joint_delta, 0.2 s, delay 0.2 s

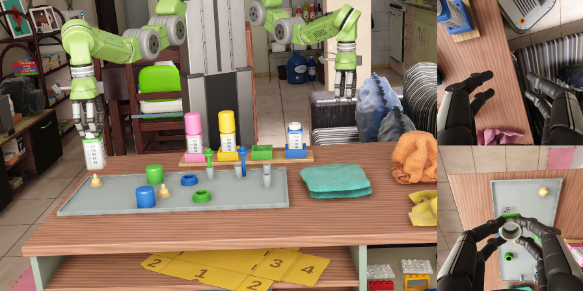R joints 45 31 40 37 130 136 -70, 497 -580 214, 1 -1 -100, -90 44 -2, 15, tips 19 -14 146, 18 17 146, -18 15 146, -18 -14 146. L joints 9 -38 95 49 53 -139 2, 444 262 173, -4 0 -100, -74 67 3, 57, tips 18 36 146, 18 -37 146, -18 -37 147, -18 37 147. Torso joints 763. Base. Camera 1966 -741 594, -90 32 -30, 36 93 -8

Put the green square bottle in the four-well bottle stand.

R410271714577383653482485t499512495i500480492m500485494r500518492 L498496501502500500502501i500500500m500500500r500500500 B500499501
